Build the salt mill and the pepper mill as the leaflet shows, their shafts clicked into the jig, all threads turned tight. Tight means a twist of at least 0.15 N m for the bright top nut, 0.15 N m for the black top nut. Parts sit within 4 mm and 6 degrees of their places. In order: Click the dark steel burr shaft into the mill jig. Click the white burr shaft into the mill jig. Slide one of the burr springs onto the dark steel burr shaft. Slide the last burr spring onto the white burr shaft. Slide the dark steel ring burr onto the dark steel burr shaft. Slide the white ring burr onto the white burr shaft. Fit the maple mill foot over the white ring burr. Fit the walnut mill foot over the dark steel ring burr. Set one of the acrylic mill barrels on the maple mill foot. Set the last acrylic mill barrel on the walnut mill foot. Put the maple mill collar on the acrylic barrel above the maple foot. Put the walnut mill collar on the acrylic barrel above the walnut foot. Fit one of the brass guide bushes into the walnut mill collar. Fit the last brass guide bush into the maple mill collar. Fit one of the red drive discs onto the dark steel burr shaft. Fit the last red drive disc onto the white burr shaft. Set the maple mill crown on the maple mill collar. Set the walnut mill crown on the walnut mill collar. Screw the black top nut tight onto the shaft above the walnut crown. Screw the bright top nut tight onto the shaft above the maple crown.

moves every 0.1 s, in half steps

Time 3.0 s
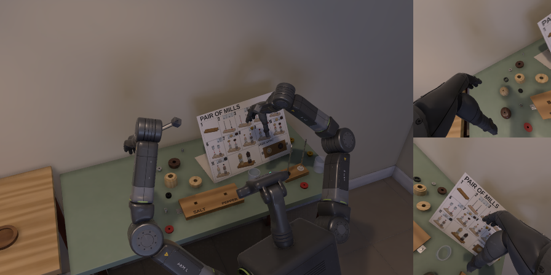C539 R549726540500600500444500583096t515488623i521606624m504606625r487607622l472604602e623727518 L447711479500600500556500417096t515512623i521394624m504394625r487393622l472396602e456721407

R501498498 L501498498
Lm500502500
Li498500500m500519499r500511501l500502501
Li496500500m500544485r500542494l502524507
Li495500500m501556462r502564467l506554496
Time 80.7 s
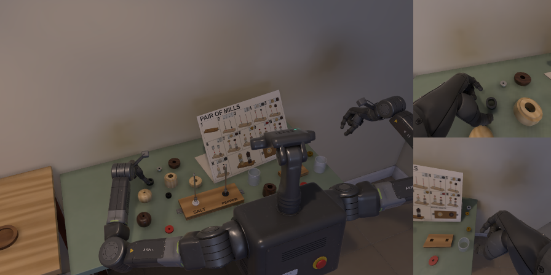C539 R636731542461592497492500600016t515525624i515569625m506544574r490540566l479539559e689715453 L431778525541588525554499416040t515491625i515416625m506456574r490460566l478461560e429756415

hold
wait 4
L500498500
hold
hold
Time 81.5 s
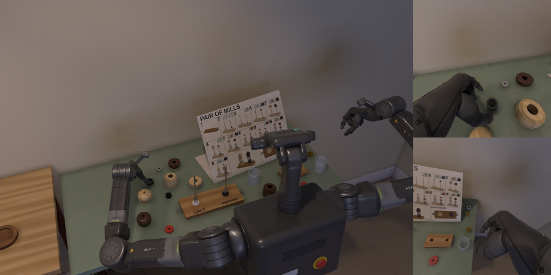C539 R636731542461592497492500600016t515525624i515569625m506544574r490540566l479539559e689715453 L430778525540588526555500416040t515491625i515416625m506456574r490460566l478461560e430757416

L506510503t500496500i500505500
L511522506e502504500
L516538511t500496500i500505500
L518540511t500496500i500505500
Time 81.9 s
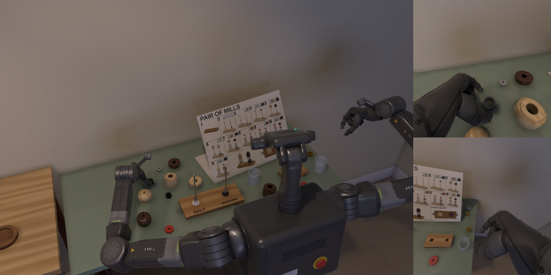C539 R636731542461592497492500600016t515525624i515569625m506544574r490540566l479539559e689715453 L432783527540588526555500416033t515487625i515421625m506456574r490460566l478461560e430757416

L516536511i500505500
L511526508t500497500i500505500
L506512503t500496500i500505500
L502504500t500496500i500505500
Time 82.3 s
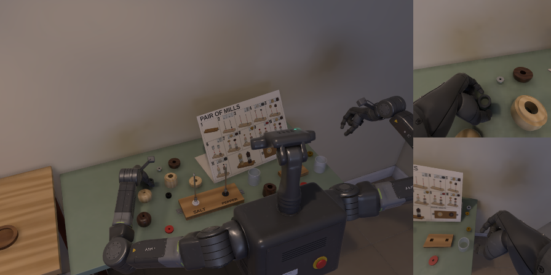C539 R636731542461592497492500600016t515525624i515569625m506544574r490540566l479539559e689715453 L435788528540588526555500416026t515483625i515427625m506456574r490460566l478461560e431760417

Lt500495500i500505500
Lt500495500i500505500
Lt500495500i500505500
Lt500495500i500505500
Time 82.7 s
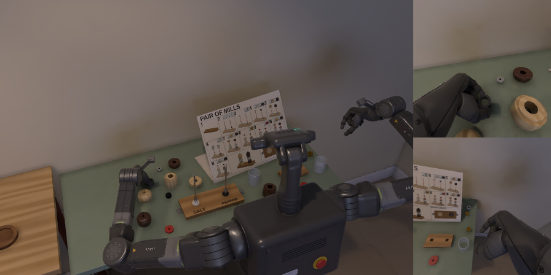C539 R636731542461592497492500600016t515525624i515569625m506544574r490540566l479539559e689715453 L435788528540588526555500416019t515478625i515432626m506456574r490460566l478461560e431760417

Lt500498499i500502499
Lt500494498i500506498m500500499r500500499l501500499
Lt501489497i501510497m500500497r500500497l501500497
Lt501488497i501511497
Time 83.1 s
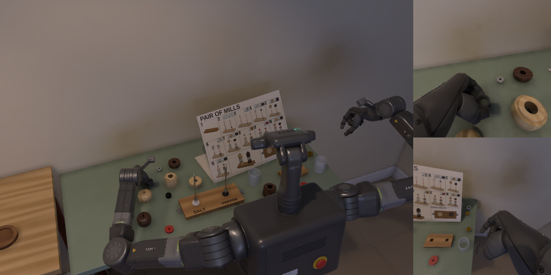C539 R636731542461592497492500600016t515525624i515569625m506544574r490540566l479539559e689715453 L435788528540588526555500416017t515477624i515433625m506456572r490460564l479461558e431760417

Lt501489498m500500497r500500497
L500494498m500500497r500500497l501500497
L498486498m500500497
L504470499m500500497r500500497
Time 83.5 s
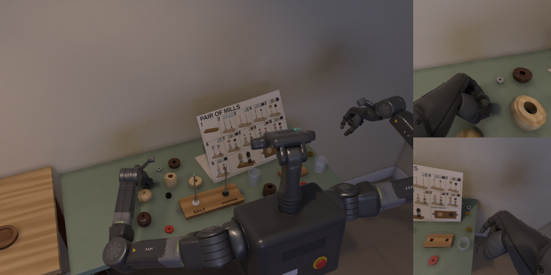C539 R636731542461592497492500600016t515525624i515569625m506544574r490540566l479539559e689715453 L435786528540588526555499416016t515476624i515433625m506456569r490460561l479461555e431760417

L514452499m500500497r500500497l500500498
L535438498502498500500
L558428494500494500500m500500497r500499497l500499498
L579424490500492500500
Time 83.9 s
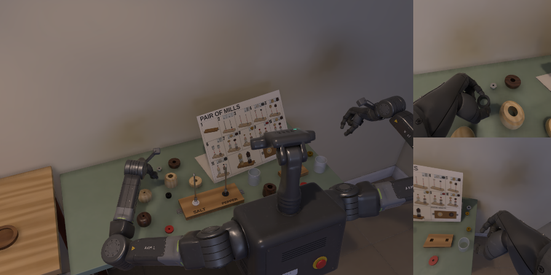C539 R636731542461592497492500600016t515525624i515569625m506544574r490540566l479539559e689715453 L442775527539588527557500418017t515476624i515433625m507456565r490460558l479460553e430757418

L592424486500492500500
L597426481500492500500t500490498m500499498r499499499l500499499
L598424477500494500500
L596426473500494500500
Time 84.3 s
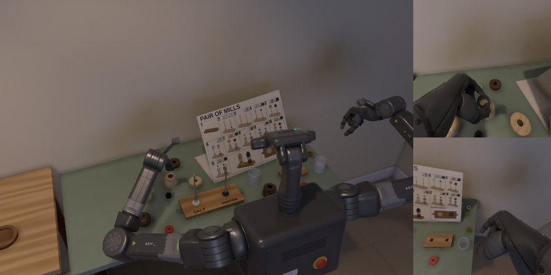C539 R636731542461592497492500600016t515525624i515569625m506544574r490540566l479539559e689715453 L461761524538588530561500421017t515476624i515433625m507455563r490459557l479459552e431755423

L595428471500494500500i502511498r500499499l500499499e506476548
L599430469500494498500e510472557
L598432467498494498500
L600434465498494500500
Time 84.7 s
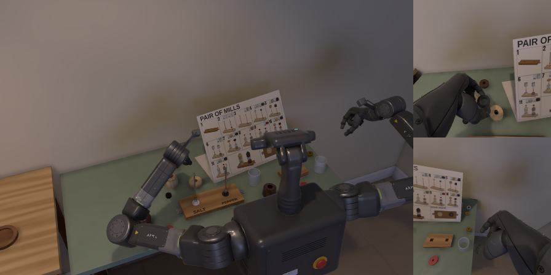C539 R636731542461592497492500600016t515525624i515569625m506544574r490540566l479539559e689715453 L480748518537588531565500424017t515476624i515434625m507455563r490458556l478458551e432750434

L600440463498494500500e527454576
L604444464500494500500e524426571
L606450464500494500500e523402565
L606458464500494500500e527390562
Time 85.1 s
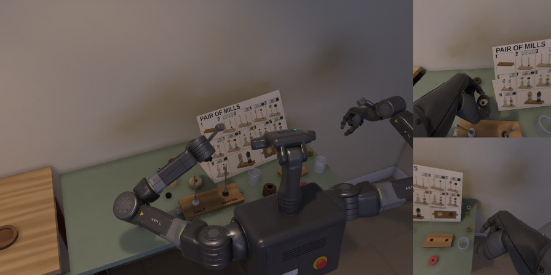C539 R636731542461592497492500600016t515525624i515569625m506544574r490540566l479539559e689715453 L500738512535588533568501427017t515476624i515434625m507455563r490458556l478458551e437738447

L604470466500494498500e538390558
L587490471e535406541
L560510481498496500500e526434527
L530520489e512462510
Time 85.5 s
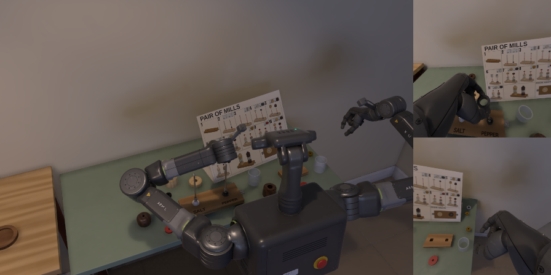C539 R637731542461592497492500600016t515525624i515569625m506544574r490540566l479539559e689715453 L515737507533588534571501429017t515476624i515434625m507455563r490458556l478458551e443720456

L511520496e502480500
L500512498e497484493
Le495486493
hold
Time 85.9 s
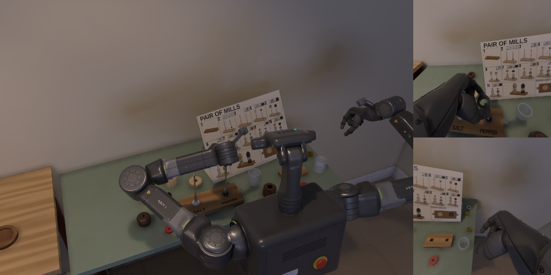C539 R636731542461592497492500600016t515525624i515569625m506544574r490540566l479539559e689714453 L516739507534588534571500429017t515476624i515434625m507455563r490458556l478458551e443717455

hold
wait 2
L500502500
L500508500
L502524500
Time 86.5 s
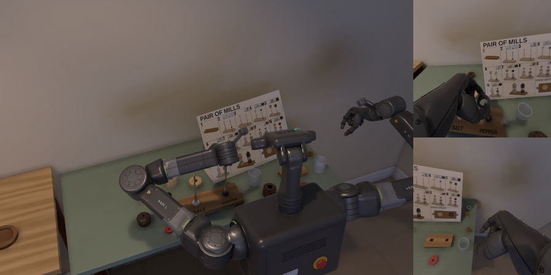C539 R636731542461592497492500600016t515525624i515569625m506544574r490540566l479539559e689715453 L516740507534588534571500429017t515476624i515434625m507455563r490458556l478458551e443717455

L502542500e498520502
L502562500e496530501
L498574500
L498580498
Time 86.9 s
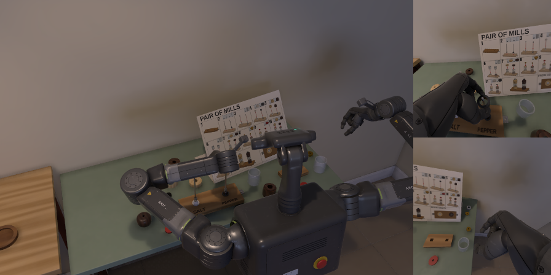C539 R636731542461592497492500600016t515525624i515569625m506544574r490540566l479539559e689715453 L517750507534588533570500429017t515476624i515434625m507455563r490458556l478458551e442722455

L498580498t502490498r500499500
L498580498
L498580498e499548496
L498578500e497544493
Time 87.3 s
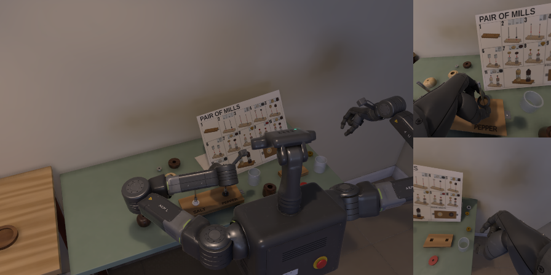C539 R636731542461592497492500600016t515525624i515569625m506544574r490540566l479539559e689715453 L516766507534588533570500429017t515477624i515434625m507455563r490457556l478458551e442732455

L498574500e499542494
L498562500e499536494
L498548498e501528496
L498530498
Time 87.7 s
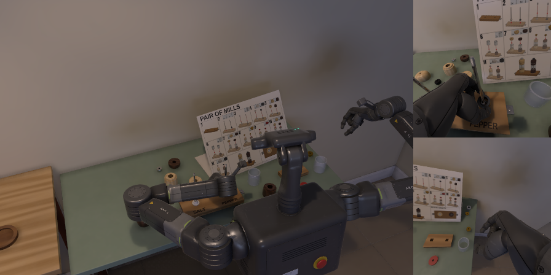C539 R636731542461592497492500600016t515525624i515569625m506544574r490540566l479539559e689714453 L516778507534588534570500429017t516477624i515434625m507455563r490457556l478458551e442739453

L498522498
L500512500
L500508500
hold
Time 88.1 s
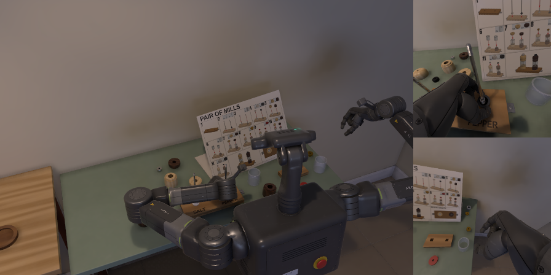C539 R636731542461592497492500600016t515525624i515569625m506544574r490540566l479539559e689714453 L517782507534588534571500429017t516477624i515434625m507455563r490457556l478458551e442741453

L498500498
hold
hold
hold
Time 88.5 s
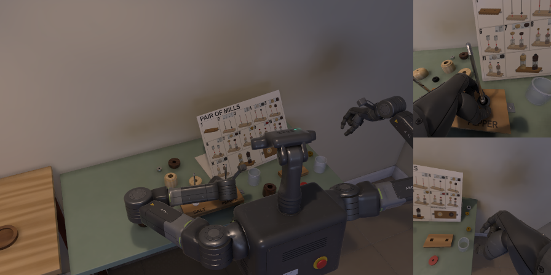C539 R636731542461592497492500600016t515525624i515569625m506544574r490540566l479539559e689714453 L516782507534588534571500429017t516477624i516434625m507455563r490457556l478458551e442741453

R492506511500502500500t500497500i500502500 L498500500500504498500t500492499i501508498
R483516525500506500500t500491500i500508500 L498500500500506498500t500497500i500503500
R469534549500512502500t500486500i500513500 L498500500500506500500t500501500i500499500
R457548569502516502500t500487500i500513500 L498498500t500501500
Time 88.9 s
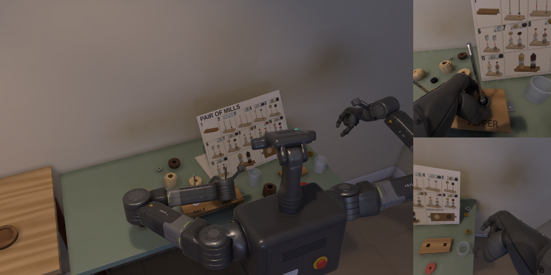C539 R633736548460592499497500600031t515515625i515578626m506544575r490540566l479539559e689715457 L517782507535588533568500427019t515478624i515433626m507455563r490457556l478458551e441741452

R450558584501518504500 L494492497500500500500t500502500i500498500
R447562590501520504500 L491480492t500502500i500498500
R447564590501520504500 L484462485500496500500t500506500i500493500m500500502r500501501l500501501
R445562590501520504500 L483442483500496500500t500507500i500490500m500501505r500501504e489464494
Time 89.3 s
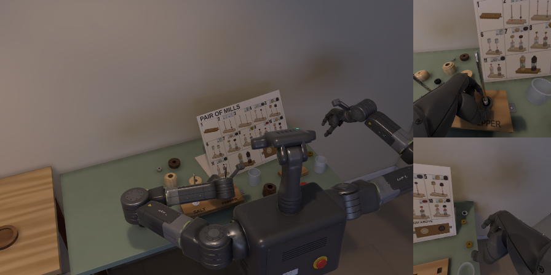C539 R623748565458591504509500600039t515510625i515584625m506544575r490540566l479539559e685722473 L515778506534588533569500428025t515482624i515428626m507455564r490458557l478459551e440739451

R445562590502522502500 L488422486t500504500m500500506l501502505e492448499
R445564590502522502500 L497406493498500498500m500500506r500501507l501501504e495438503
R447564590502522502500 L506392501496502497500m500500506r500501505e504432511
R447564590503520505500 L506382503494504497500m500501505r500501505l500500502e506430509
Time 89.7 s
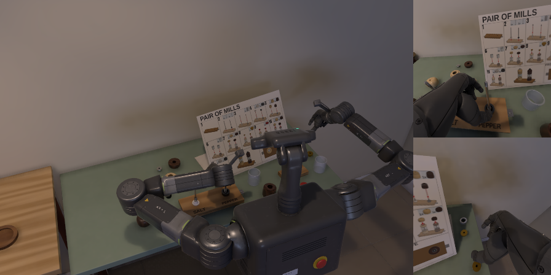C539 R613760583456590510523501597039t515510625i515584625m506544575r490540566l479539559e676735490 L515760505536588532569498428031t515484624i515422626m507456572r490459564l479460556e439729451

R447562590503520505500 L494380499496504497500r500500502e495434493
R447560590504520503500 L472388489496506497500r500500502l500500502e485442469
R448558586502522502500 L443404477
R451556580502520502500 L419424467498504498500l500500502
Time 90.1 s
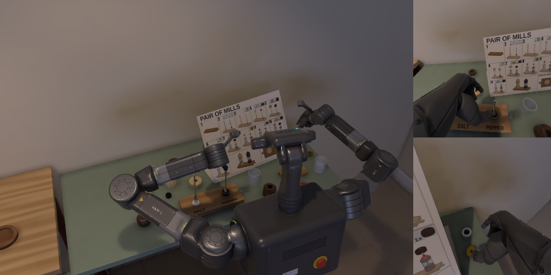C539 R603773601456588516535501594039t515510625i515584625m506544575r490540566l479539559e662745504 L508740503537588529567496426030t515484624i515422626m507457574r490460566l478460558e436717446

R462542562504516503500 L402450458500504500500
R476528542504510501500 L391470450
R490510521 L388488445502504502500l501500501
L388500445e463524345
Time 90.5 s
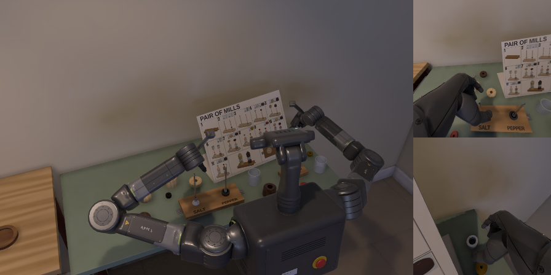C539 R599778608456588519540500592039t515510625i515584625m506544575r490540566l479539559e653750510 L488735494538588528565496424030t515484624i515422626m507457574r490460566l479460559e426720423

R498498500500502500500 L386508445502502502500
L386512443
L386518443501500504500
L388520443
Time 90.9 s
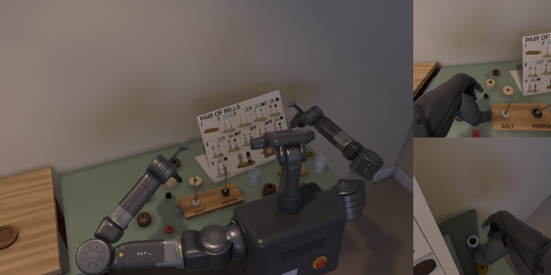C539 R598778608456588520541500591039t515510625i515584625m506544575r490540566l479539559e652750510 L466738484536589529565498424030t515484624i515422626m507457574r490460566l479460559e424724393

R502496498 L389522441499502504500
L391522439499502504500
L393522438499502504500
L393522438499502506500
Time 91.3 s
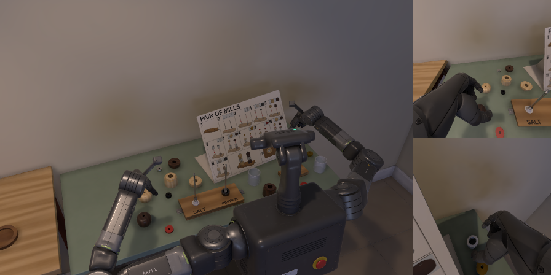C539 R598778608456588520541500591039t515510625i515584625m506544575r490540566l479539559e652750510 L446742472535589528564499423030t515484624i515422626m507457574r490460566l479460559e431725368

L393522438497502506500e540502424
L395522438497502506500
L398520437497500506500
L406520438497500506500
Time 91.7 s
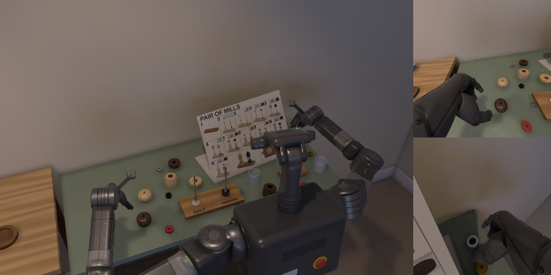C539 R598778608456588520541500591039t515510625i515584625m506544575r490540566l479539559e652749510 L426747460532591526563499423030t515484624i515422626m507457574r490460566l479460559e438725355

L427512452497502506500
L451508469
L477502484
hold
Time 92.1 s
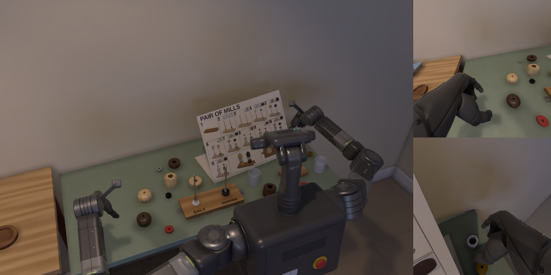C539 R598778608456588520541500591039t515510625i515584625m506544575r490540566l479539559e652749510 L417748455531592525563500422030t515484624i515422626m507457574r490460566l479460559e441724352

hold
L502498500
hold
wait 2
R504500503 L502498500
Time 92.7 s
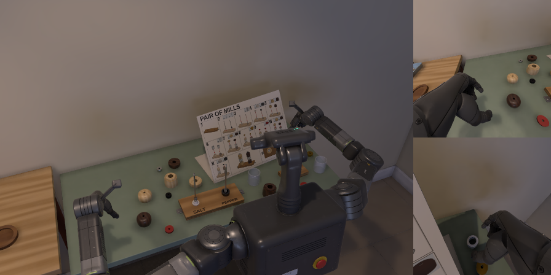C539 R598778608456588520541500591039t515510625i515584625m506544575r490540566l479539559e652749510 L417748455531592525563500422030t515484624i515422626m507457574r490460566l479460559e441724351

hold
hold
L502498500
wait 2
R494512501t501506500i500495500
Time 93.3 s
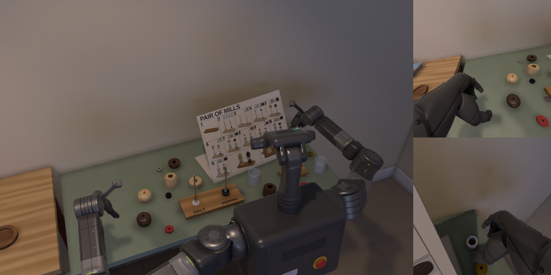C539 R599778609456588520541500591039t515510625i515584625m506544575r490540566l479539559e652749510 L417748455531592525563500422030t515484624i515422626m507457574r490460566l479460559e441724352

R487524504
R480538507t500505500i500495500
R480540509t500504500i500495500
R483538505i500495500
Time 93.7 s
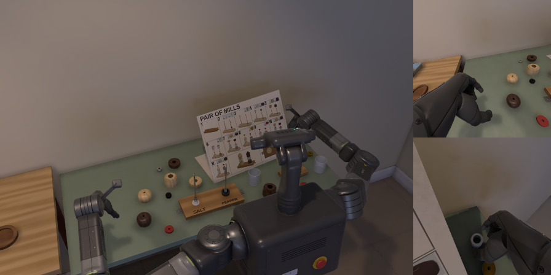C539 R595785610456588520541500591030t515516625i515577625m506544575r490540566l479539559e649752511 L417748455531592525563500422030t515484624i515422626m507457574r490460566l479460559e441724352

R487526504t500503500i500495500
R494514501t500504500i500495500
Rt500504500i500495500
Rt500504500i500495500
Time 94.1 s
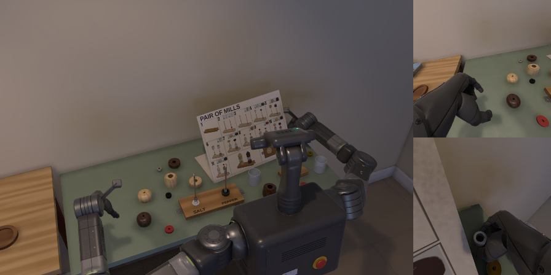C539 R594788610456588520541500591023t515520625i515572626m506544575r490540566l479539559e648753511 L417748455531592525563500422030t515484624i515422626m507457574r490460566l479460559e441724352

Rt500504500i500495500
Rt500505500i500495500
Rt500505500i500495500
Rt500505500i500494500
Rt500503499i500495499m500500499
Rt500508498i501492497m500500497r500501498l500500498
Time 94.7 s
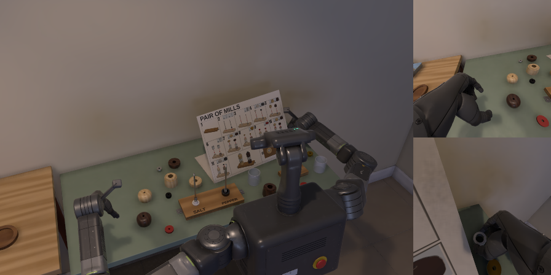C539 R594788610456588520541500591017t515524625i515567626m506544574r490540566l479539559e648753511 L417748455531592525563500422030t515484624i515422626m507457574r490460566l479460559e441724352

Rt501512497i502488496r500500497
Ri502490497m500500497l501500497
R502492500t501513497i501489497m500500497r500500497
R502484500m500500497r500500497l501501497
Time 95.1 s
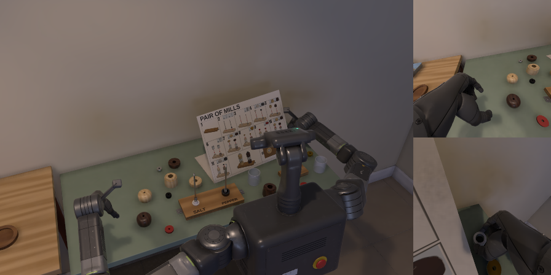C539 R594788610456588520541500591016t515524624i516566625m506544571r490540563l479539557e648753511 L417748455531592525563500422030t515484624i515422626m507457574r490460566l479460559e441724352

R502466498m500500497
R505446495m500500497r500500497l500500498
R512422488500498500500m500500497l500500498
R522402480m500500497r499500497l500500498
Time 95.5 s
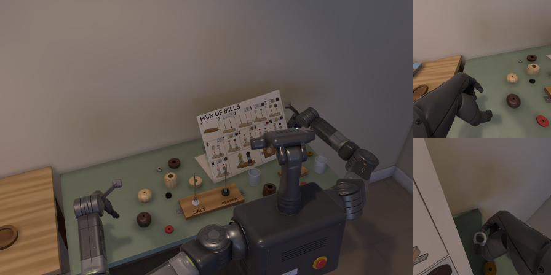C539 R595779610456588520541500591016t515525624i515566625m506544567r491540559l479540554e649750512 L417748455531592525563500422030t515484624i515422626m507457574r490460566l479460559e441724352

R525388472500496500500
R527382466500496500500m500500497r500501498l500501498
R518386457500494500500
R505388448500494500500
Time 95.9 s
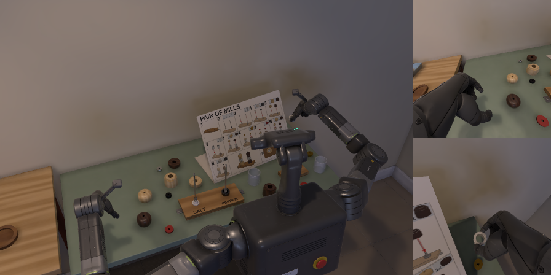C539 R599758604456588519538499592016t515525624i515566625m506544564r490541557l479541552e655742510 L417748455531592525563500422030t515484624i515422626m507457574r490460566l479460559e441724352

R489394437500494500500m500501499r499501499l500501499
R474406430498494500500
R455424423
R442438418500496500500r500502499
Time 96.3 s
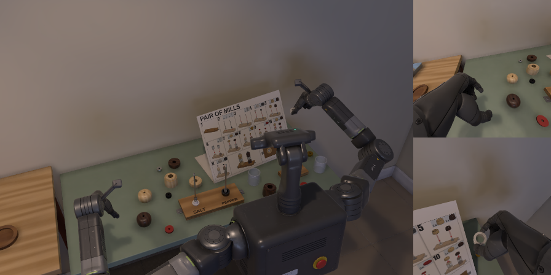C539 R595740591455588517535500594016t515525624i515566625m506545563r490541556l478542551e657736510 L417748455531592525563500422030t515484624i515422626m507457574r490460566l479460559e441724352

R428456414500496500500
R420468414
R412480413498496502500
R408486416498496502500
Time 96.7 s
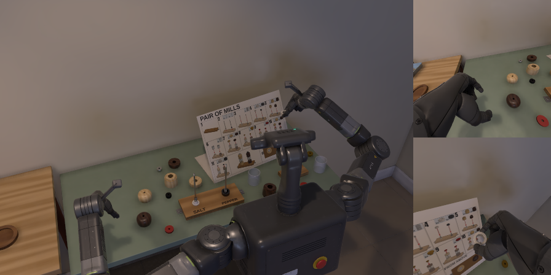C539 R580733574455588517534499594016t515525624i515566625m506545563r490543555l478542551e653734512 L417748455531592525563500422030t515484624i515422626m507457574r490460566l479460559e441724352

R406494416498496500500
R407498418500496500500
R407502420500496500500e439486532
R405502420e442464530
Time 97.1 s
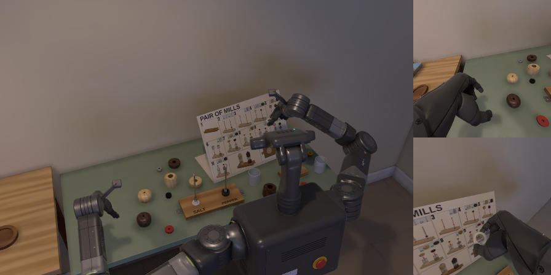C539 R562732558454588516531499595016t515525624i515566625m506545563r490543555l478542551e643733518 L417748455531592525563500422030t515484624i515422626m507457574r490460566l479460559e441724352

R405504420498496500500e442444526
R405504420e439430521
R405506420500496500500e434422516
R405506422500496500500e423420512
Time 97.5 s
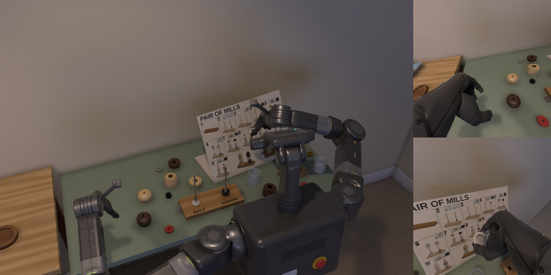C539 R544733543454588515530499595016t515525624i515566625m506545563r490543555l478542551e631721523 L417748455531592525563500422030t515484624i515422626m507457574r490460566l479460559e441725352

R407506422e420416506
R407504422498496502500e409412496
R407504420e402416490
R407504420500496500500e396422481
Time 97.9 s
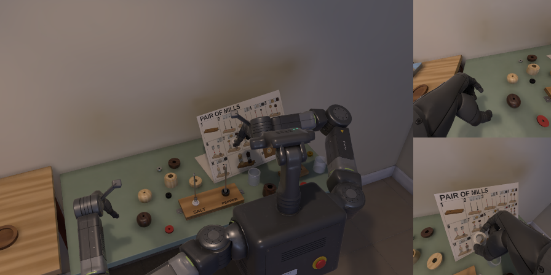C539 R525735528454588514528500596016t515525624i515566625m506545563r490543555l478542551e614705523 L417748455531592525563500422030t515484624i515422626m507457574r490460566l479460559e441724352

R405504420500496500500e388440478
R405500422500496500500e388446469
R407498420498494502500e389454461
R407494418e388462455
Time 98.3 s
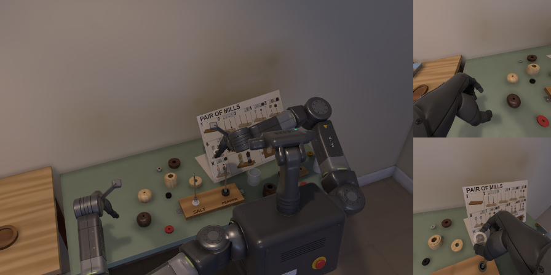C539 R507736513454588512525499597016t515525624i515566625m506545563r490543555l478542551e593694517 L417748455531592525563500422030t515484624i515422626m507457574r490460566l479460559e441725352

R411496421500496502500
R414498423500496500500
R428504438500496500500e418478448
R451514456e445478457
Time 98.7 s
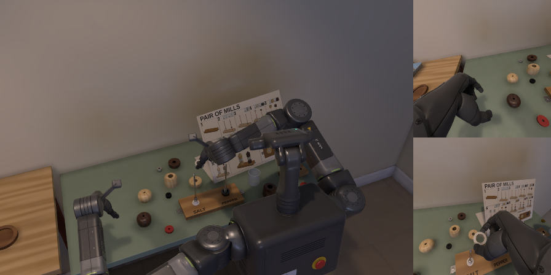C539 R490736498454588511523500597016t515525624i515566625m506545563r490543555l478542551e574690508 L417748455531592525563500422030t515484624i515422626m507457574r490460566l479460559e441725352

R476520477500498502500e468488474
R494518491
R500512500
hold
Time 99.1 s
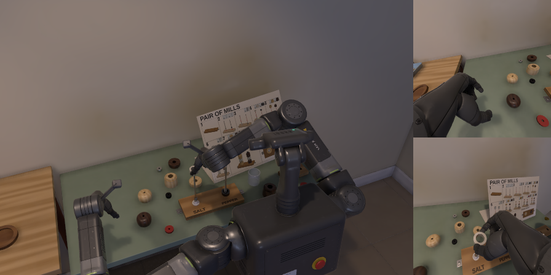C539 R487739495453588511522500598016t515525624i515566625m506545563r490543555l478542551e571689506 L417748455531592525563500422030t515484624i515422626m507457574r490460566l479460559e441725352

R502502500t500512497
hold
hold
hold
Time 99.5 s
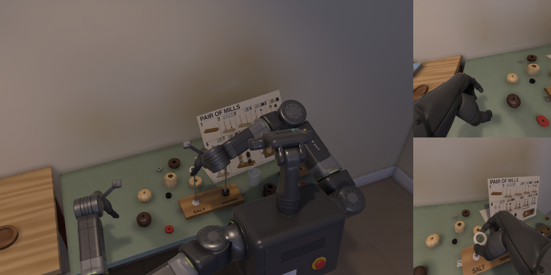C539 R487740495453588511522500598016t514525624i515566625m506545563r490543555l478542551e571689506 L417748455531592525563500422030t515484624i515422626m507457574r490460566l479460559e441725352

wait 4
R504498501 L502498500
hold
hold
hold
R502504500
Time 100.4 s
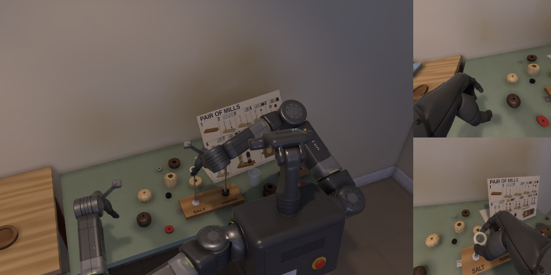C539 R487740495453588511522500598016t514525624i515566625m506545563r490543555l478542551e571689506 L417748455531592525563500422030t515484624i515422626m507457574r490460566l479460559e441725352

R500516500
R500538500
R500558502
R502576502e479556516
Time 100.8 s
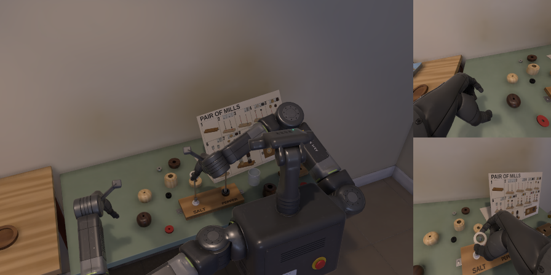C539 R487748495453588511522500598016t514525624i515566625m506545563r490543555l478542551e569692507 L417748455531592525563500422030t515484624i515422626m507457574r490460566l479460559e441725352

R502586500e476574522
R502590500500500500500e477592524
R502588500e478602520
R502590500e484610519
